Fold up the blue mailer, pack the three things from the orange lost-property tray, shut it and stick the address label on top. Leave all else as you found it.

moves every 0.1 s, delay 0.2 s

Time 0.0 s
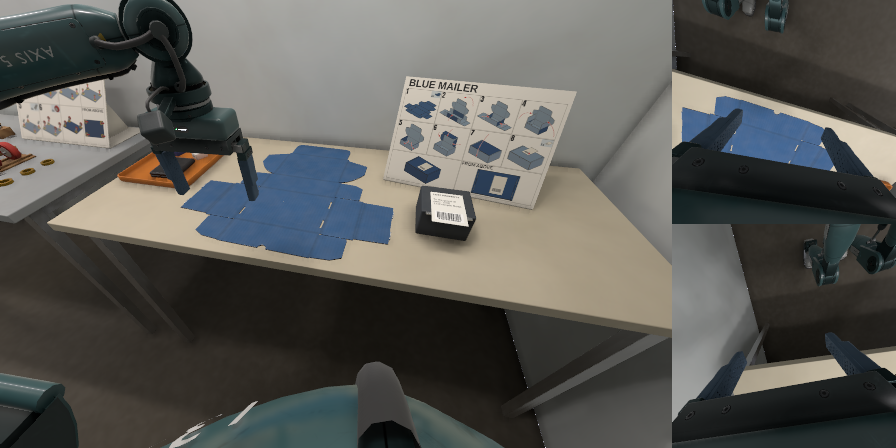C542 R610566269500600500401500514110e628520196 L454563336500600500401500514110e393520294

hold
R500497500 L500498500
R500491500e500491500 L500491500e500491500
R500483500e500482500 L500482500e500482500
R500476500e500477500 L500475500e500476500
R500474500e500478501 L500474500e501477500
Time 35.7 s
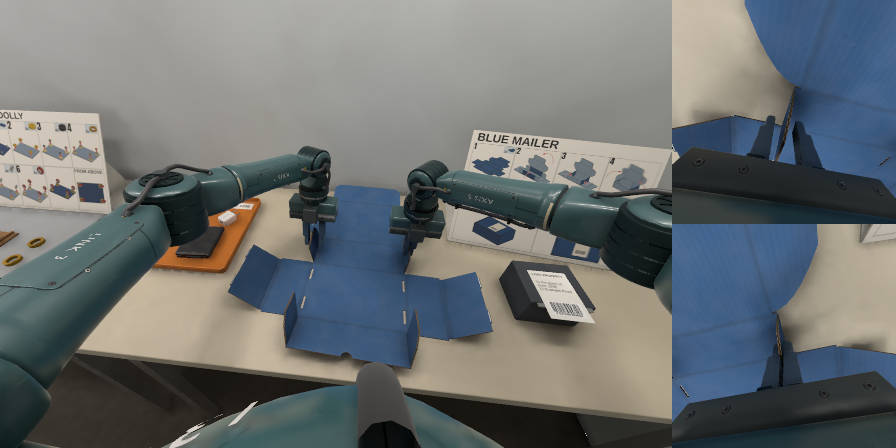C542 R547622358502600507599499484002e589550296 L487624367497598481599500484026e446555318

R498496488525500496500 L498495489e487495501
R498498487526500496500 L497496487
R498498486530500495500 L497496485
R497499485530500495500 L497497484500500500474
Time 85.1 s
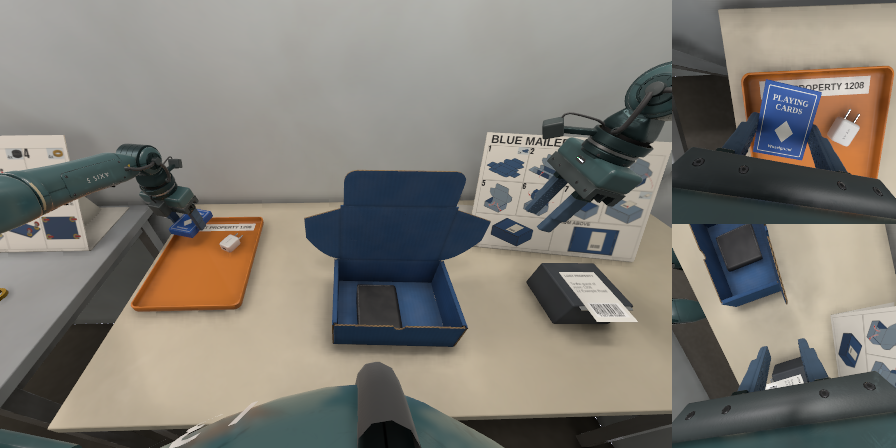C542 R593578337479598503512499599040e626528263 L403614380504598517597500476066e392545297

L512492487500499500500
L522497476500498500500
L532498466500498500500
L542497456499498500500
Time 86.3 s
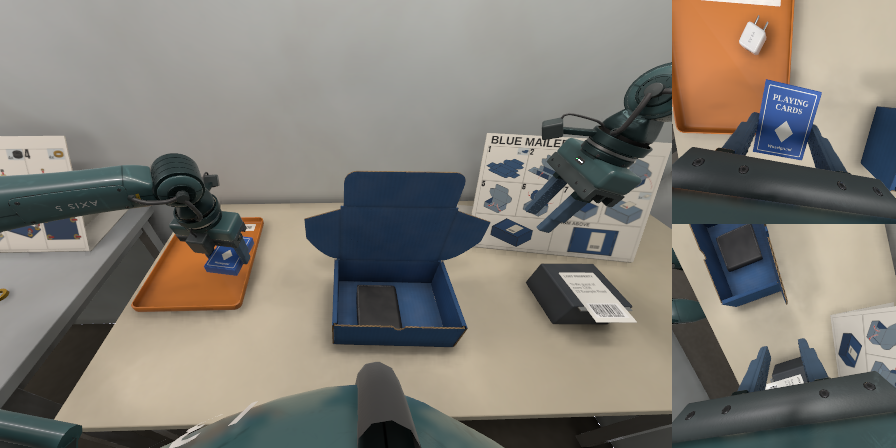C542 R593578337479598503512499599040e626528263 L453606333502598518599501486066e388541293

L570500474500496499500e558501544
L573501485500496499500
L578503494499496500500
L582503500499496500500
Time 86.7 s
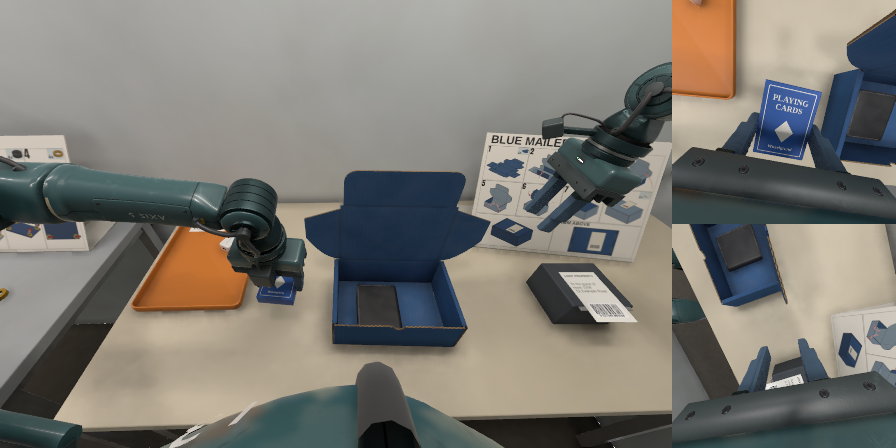C542 R593578337479598503512499599040e626528263 L479605321501598518600501491066e405540307

L581504503500497499500
L566503504501498499500
L547503504501498499500
L524501503
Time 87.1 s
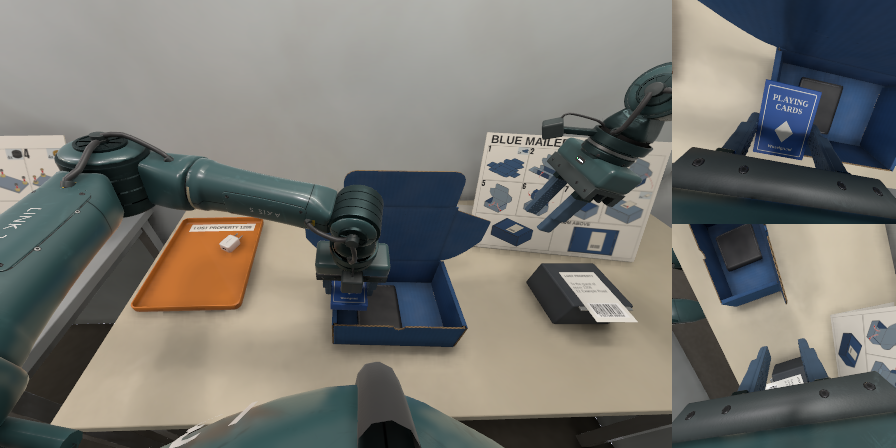C542 R593578337479598503512499599040e626528263 L515607320500599517600501496066e445544319

L508500502
hold
hold
hold
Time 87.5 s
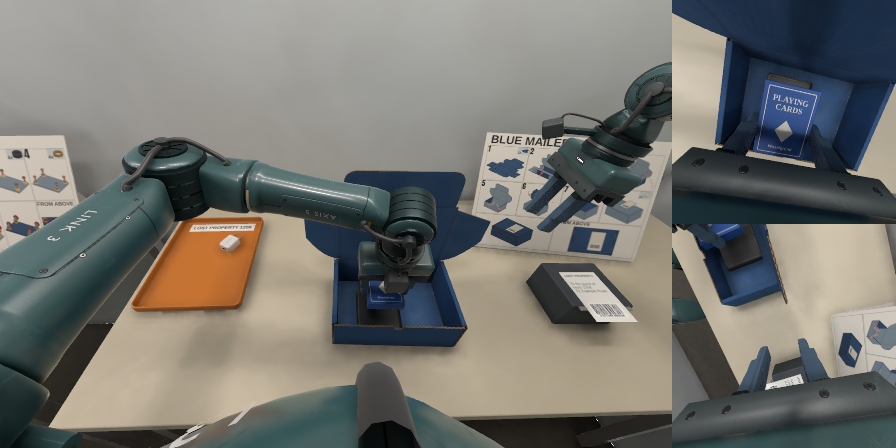C542 R593578337479598503512499599040e626528263 L525608321500598517600501498066e451545319

hold
L500514501
L500527501e502511499
L499536500e503517498
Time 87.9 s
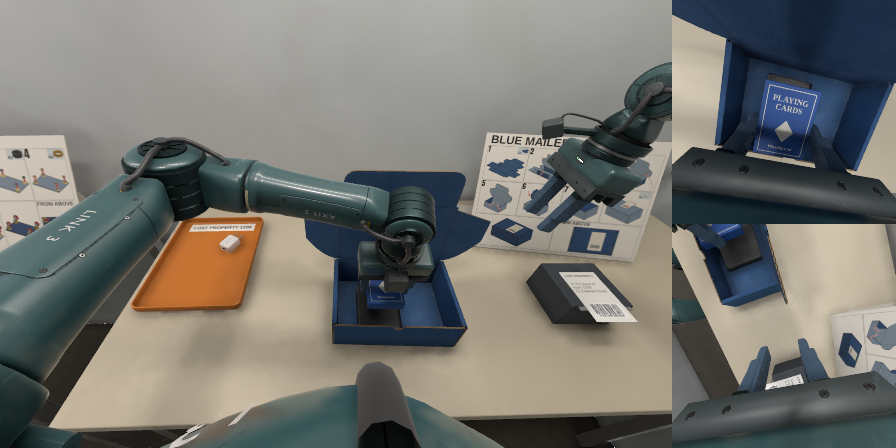C542 R593578337479598503512499599040e626528263 L525609321500598518600500498066e451546319

L499536501500501500500e501516498
L500529500
L500519500
L500510499
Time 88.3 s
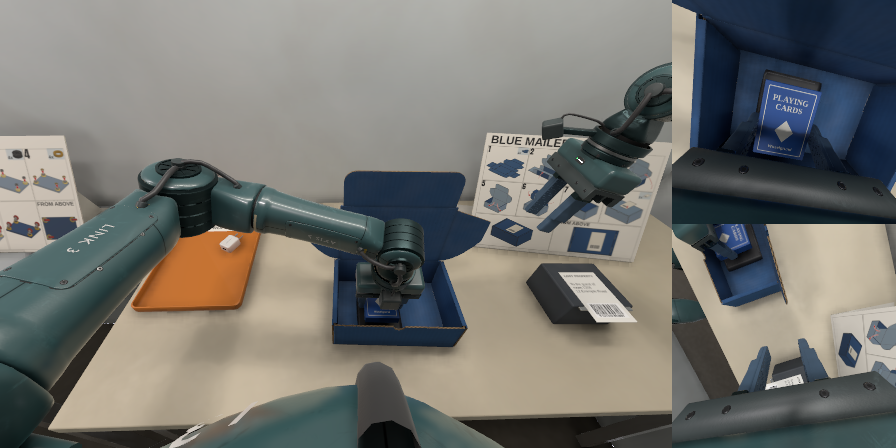C542 R593578337479598503512499599040e626528263 L524624322500599517600500497066e452553318

L500507500500500499512
hold
hold
L500500500
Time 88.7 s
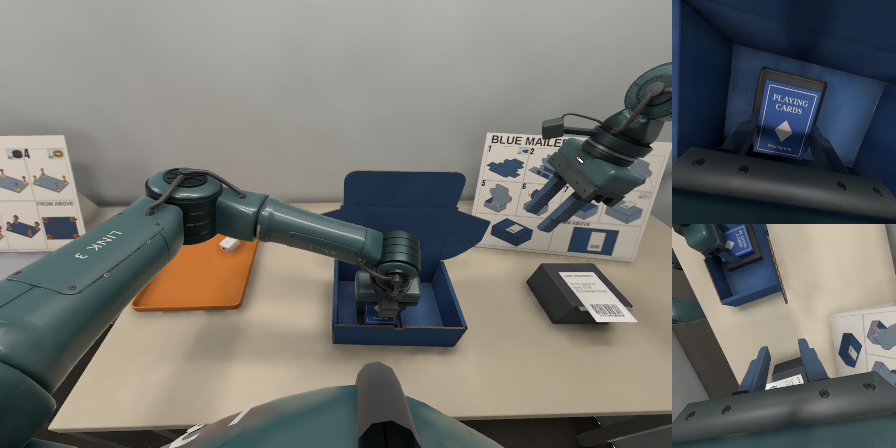C542 R593578337479598503512499599040e626528263 L524627322501599517600500497076e452555318

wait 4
L500482500
L500463500500499501500
L500452500
L498455499500500501497
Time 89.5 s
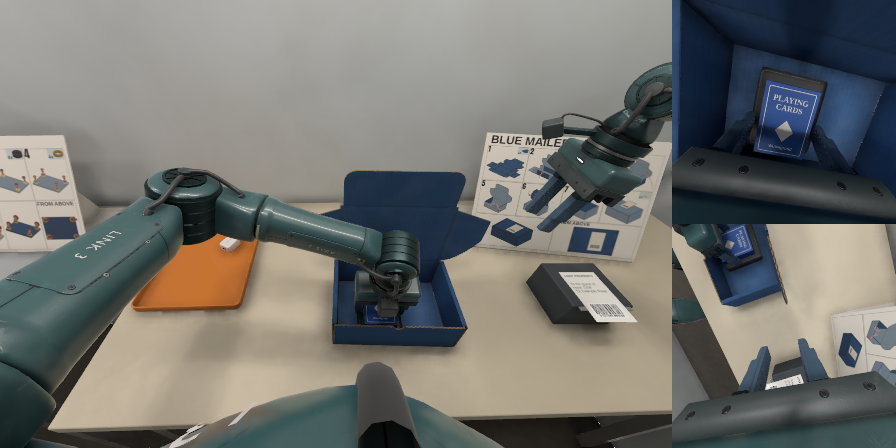C542 R593578337479598503512499599040e626528263 L524622322501598517600500497078e452551318

L487470498500501500500
L474486497500503500497
L455496496499505500500
L441498496499506500497
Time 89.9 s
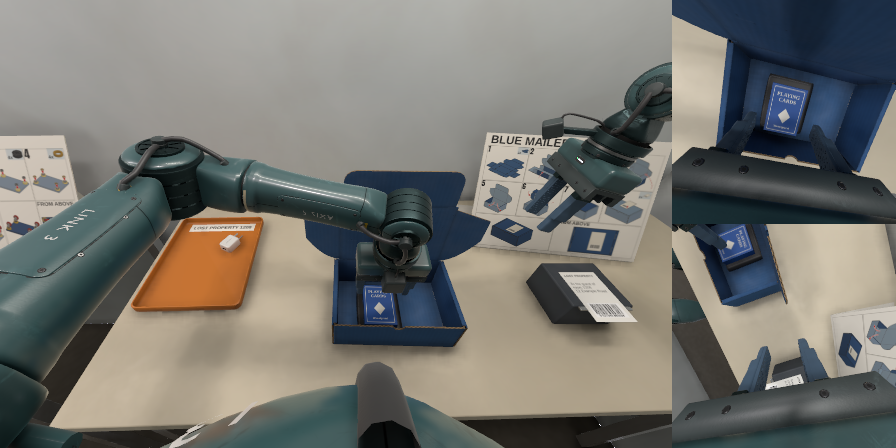C542 R593578337479598503512499599040e626528263 L522607321500598518600500497075e449544319

L434499497500507500500
L434499501500508501497e432493481
L437501510499508501500e435493475
L439503521499508500497e440495470
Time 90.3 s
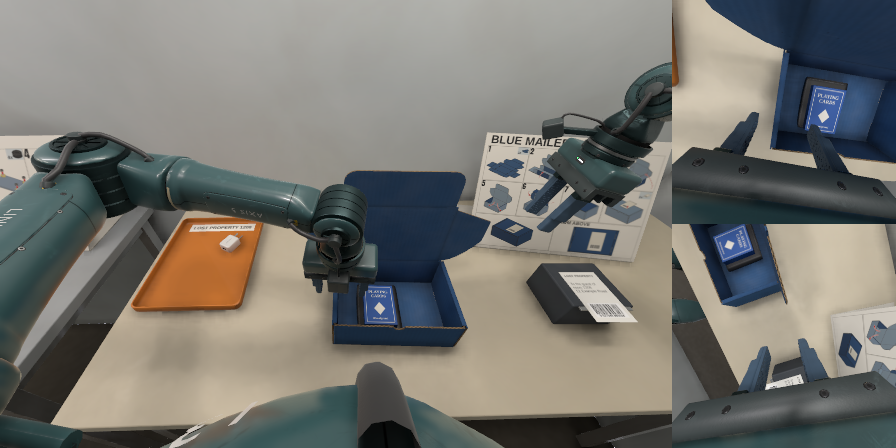C542 R593578337479598503512499599040e626528263 L497606319502598518599500487066e419542314

L439506533500508500500
L437508544500509500497
L437510553500510501500
L438511558500510501500
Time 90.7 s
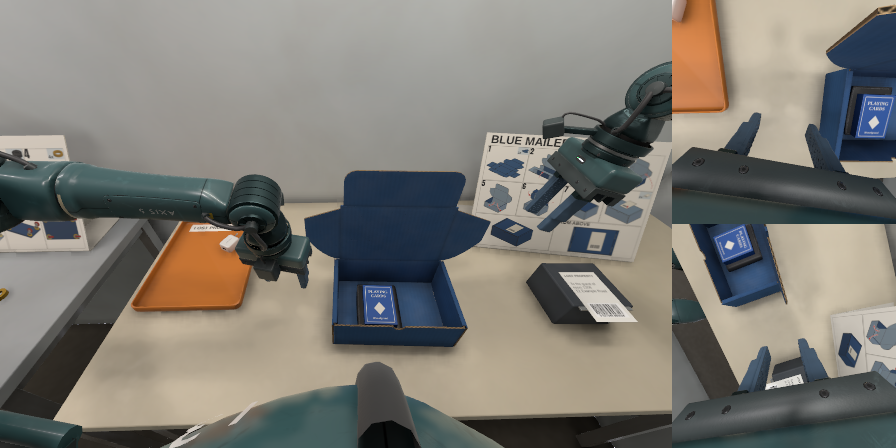C542 R593578337479598504512499599040e626528263 L471607330504598517597500476060e396541301

L442511560500509501500
L446510559500508500500
L453509553501508500500
L461508546501507500500e509503509
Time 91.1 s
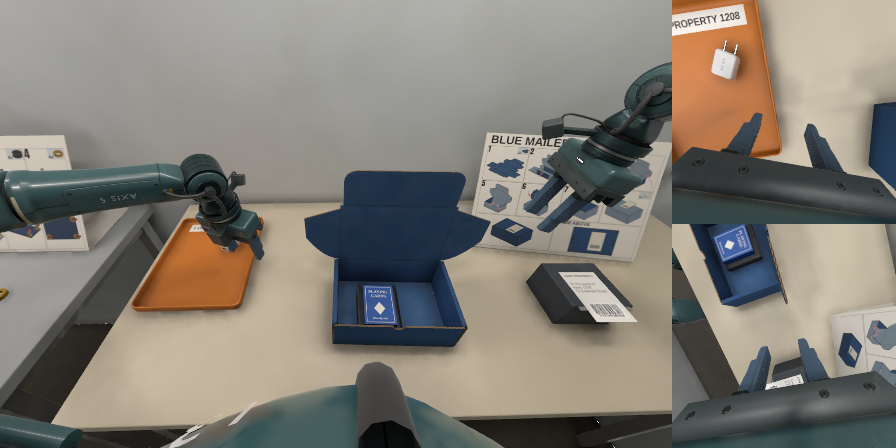C542 R593578337479598503512499599040e626528263 L446612354506599515593500463060e390543295

L474506535501505500500e511501511
L484504523501503501500
L493502512501502501500
hold
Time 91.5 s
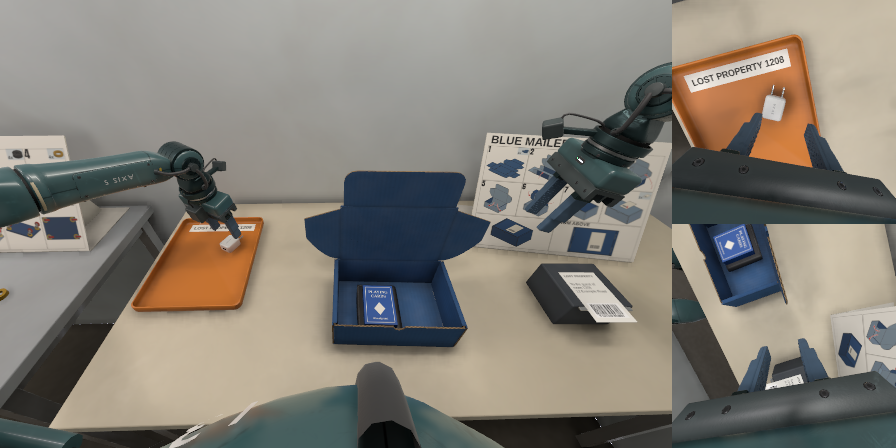C542 R593578337479598503512499599040e626528263 L431615371508599515590500456060e393544298

hold
hold
hold
L501508499500500500497
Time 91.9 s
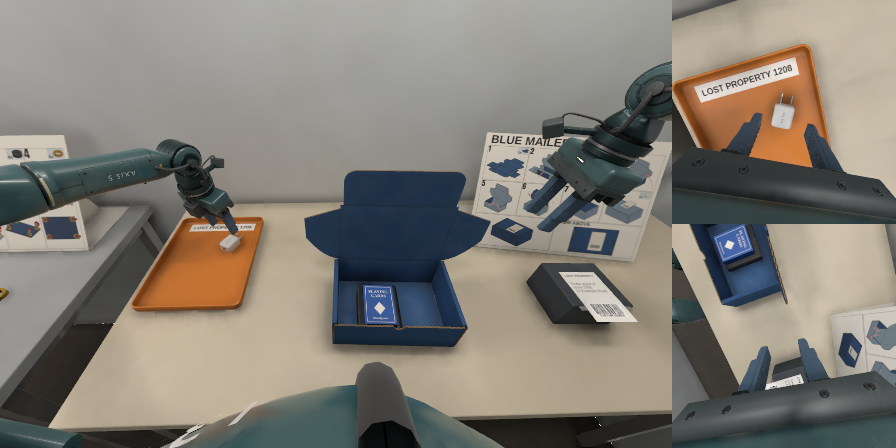C542 R593578337479598503512499599040e626528263 L429615373507598516589501455060e394544299

L500517499
L499524498499500500497
L499526498
L499525499500499499497
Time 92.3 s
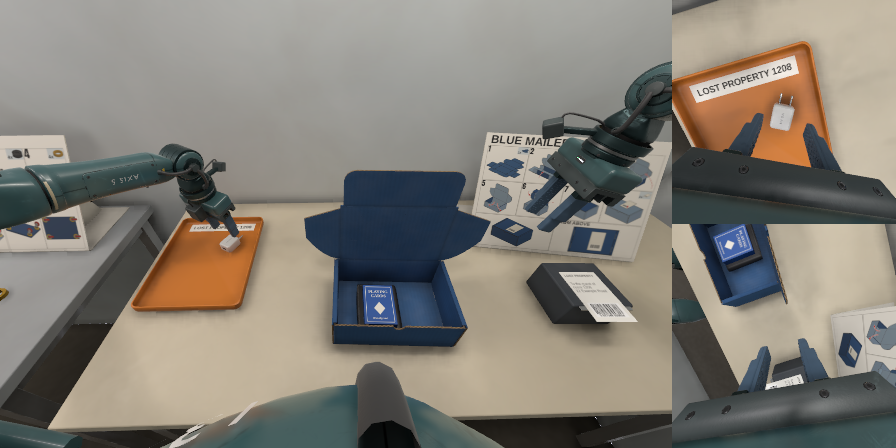C542 R593578337479598503512499599040e626528263 L430619372507598516589501454054e395547299

L499521500
L500515500500500500497
L500511500
L500506500
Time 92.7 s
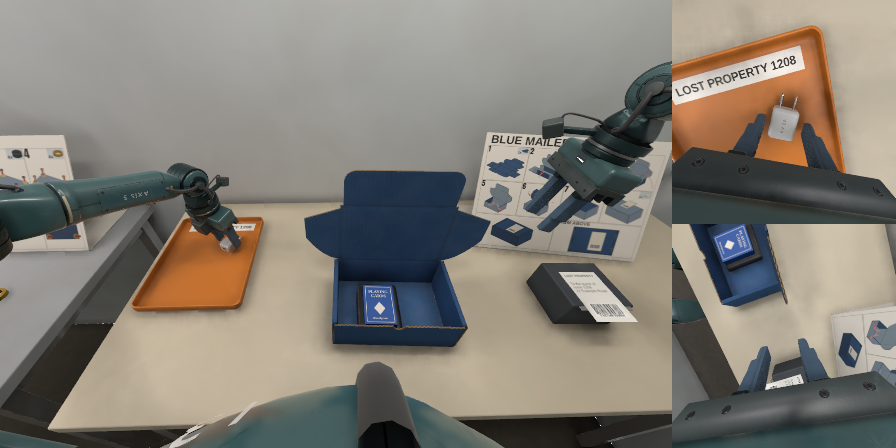C542 R593578337479598503512499599040e626528263 L429629372508599515589500455048e396551300

hold
hold
L500500500500500500497
hold
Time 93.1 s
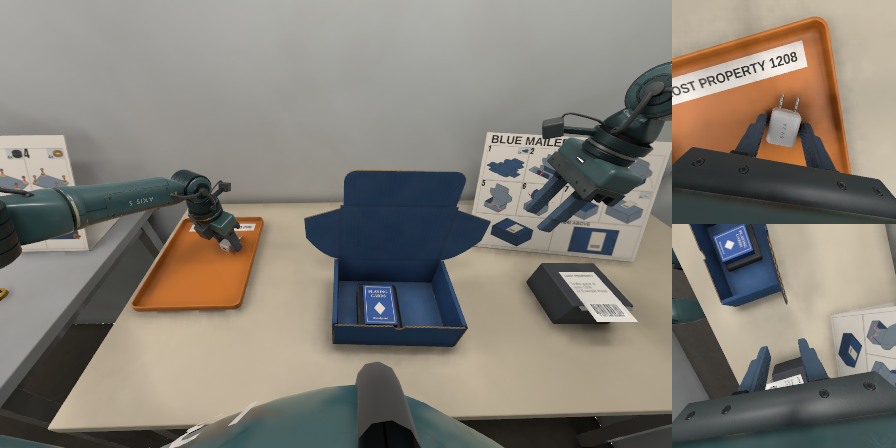C542 R593578337479598503512499599040e626528263 L429631372508599515589500455048e396551300

L500500500500500500497
hold
L500500500500500500497
hold
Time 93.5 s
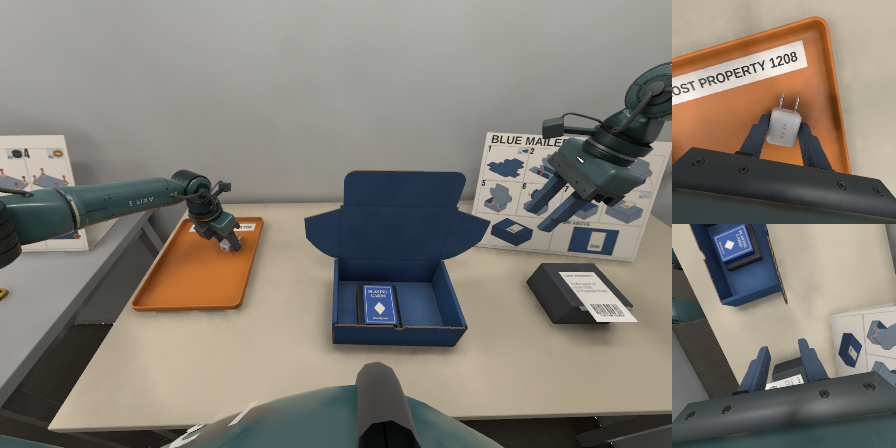C542 R593578337479598503512499599040e626528263 L429631372508599515589500455042e396551300

L500500500500500500497
hold
L500500500500500500497
hold
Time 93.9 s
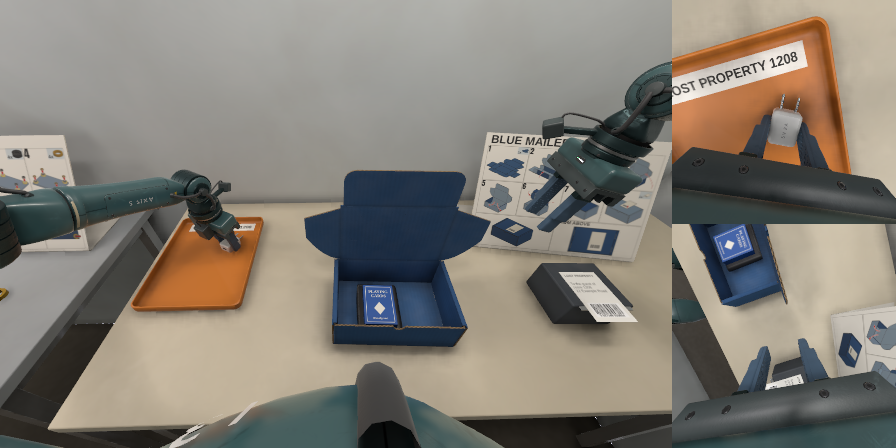C542 R593578337479598503512499599040e626528263 L429631372508599515589500455036e396551300

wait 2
L500488500
L500475500
L499460501501500500500
L500453501
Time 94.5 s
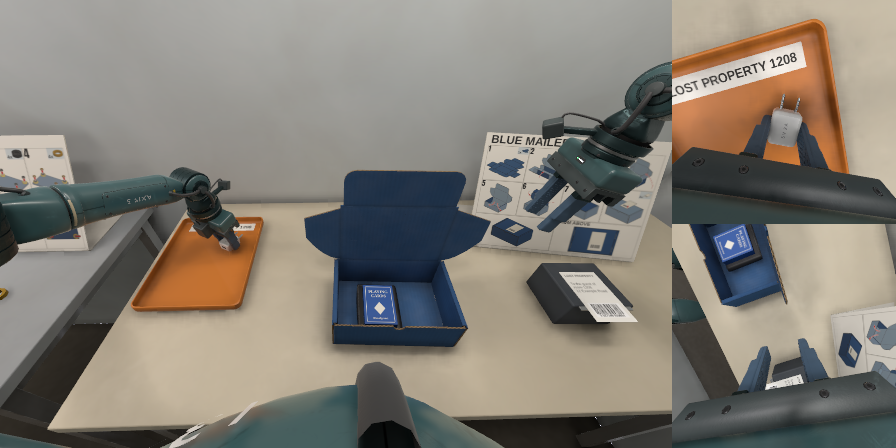C542 R593578337479598503512499599040e626528263 L429627372508599515589500455036e395549300

L500455501
L501465499
L504480494500499500500
L512491486500498500500
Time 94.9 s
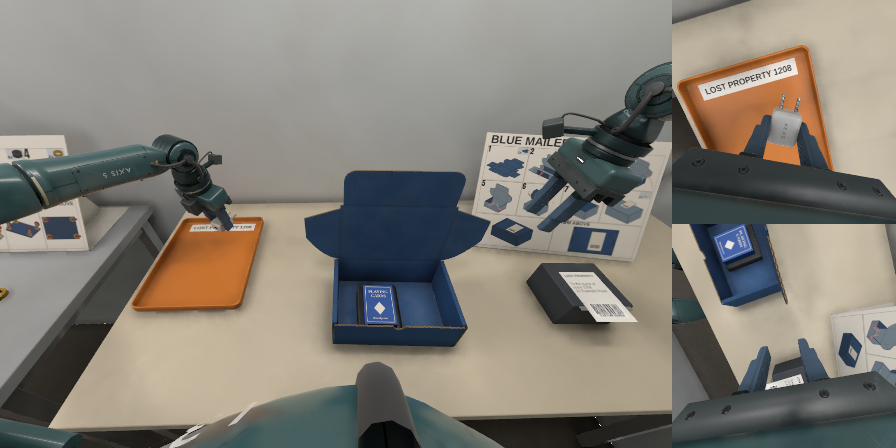C542 R593578337479598503512499599040e626528263 L429609372508598516589500455036e392543298

L523497474500497500500e493494494
L532497464500496500500
L542497454500495500500
L550498447499494500500
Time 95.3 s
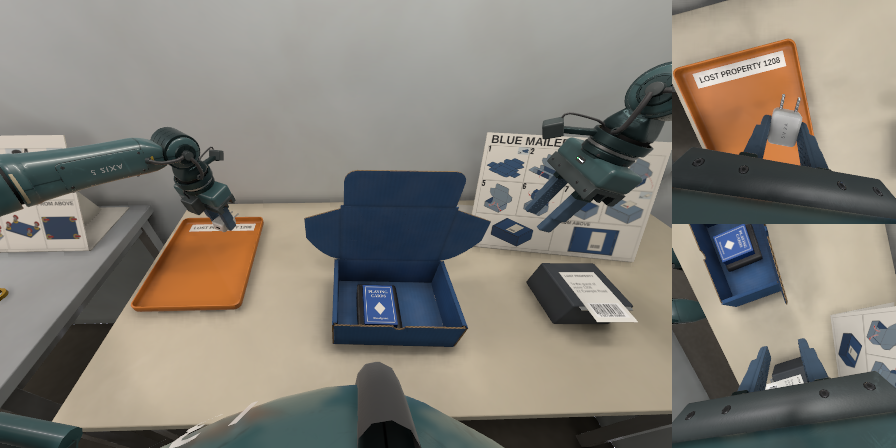C542 R593578337479598503512499599040e626528263 L436607364507598516591501458036e390541296

L558498442499494500500
L564498439500493499500e518498517
L568499438500492499500e530498527
L570499440499492500500e544499536
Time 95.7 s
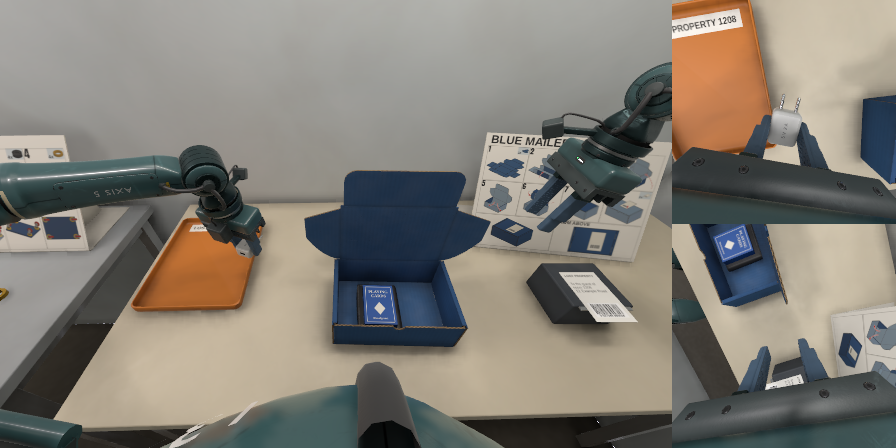C542 R593578337479598503512499599040e626528263 L461606339505598517594501467036e392540297

L570500446499492500500e558502540
L570499453499492500500e569503538
L568499463500492499500e574503531
L567500474500492499500
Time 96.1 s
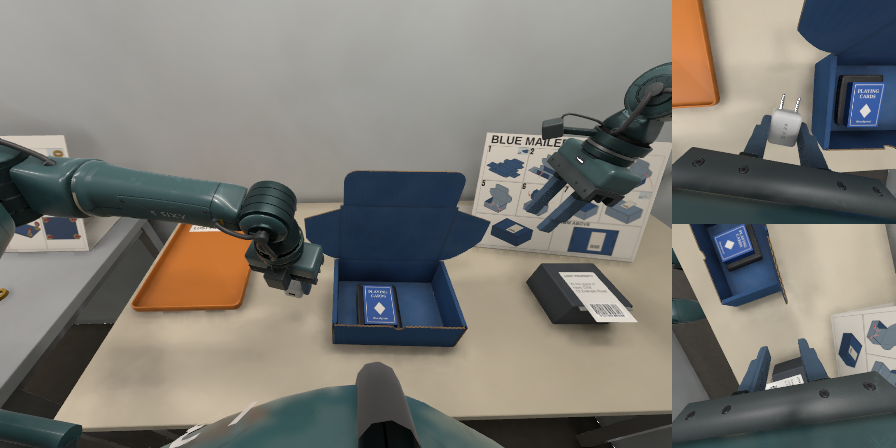C542 R593578337479598503512499599040e626528263 L490605316503598517597501478036e415540313

L571501489500493499500
L575503503500493500500
L579504517500493500500
L578504524500493499500
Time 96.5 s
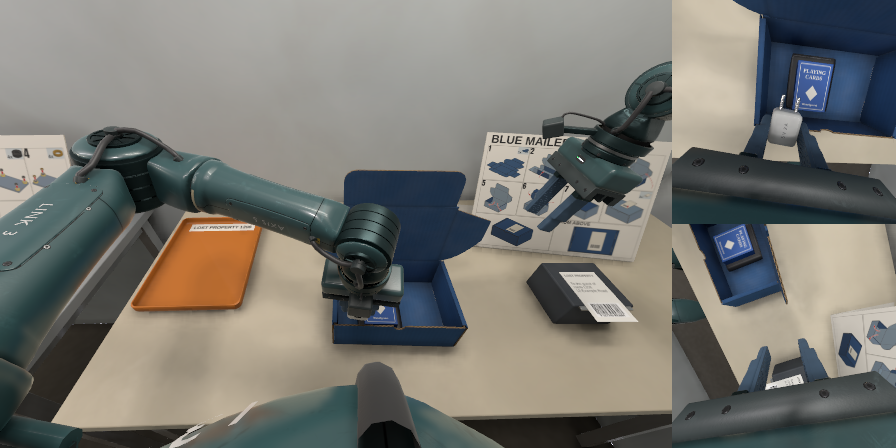C542 R593578337479598503512499599040e626528263 L520606310501598518599501488036e448543319

L563504524500494499500
L545503519500496499500
L523501512
hold
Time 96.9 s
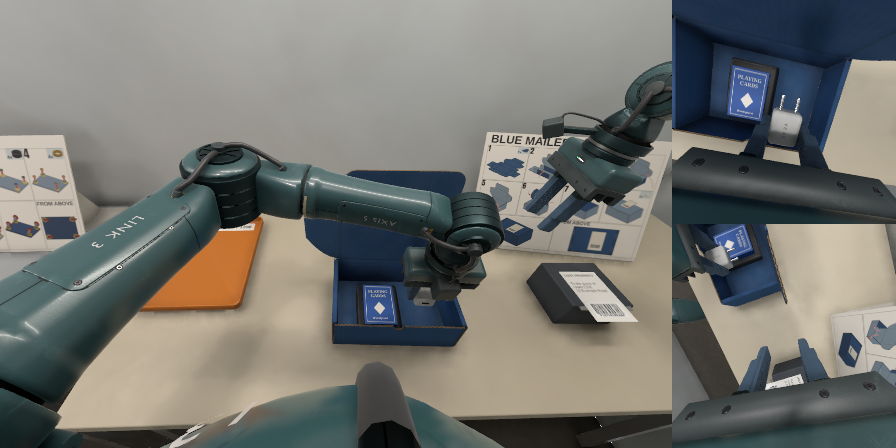C542 R593578337479598503512499599040e626528263 L546607319499599517600501497036e473545314

L500500503501500499500
hold
L500503501
L500518501
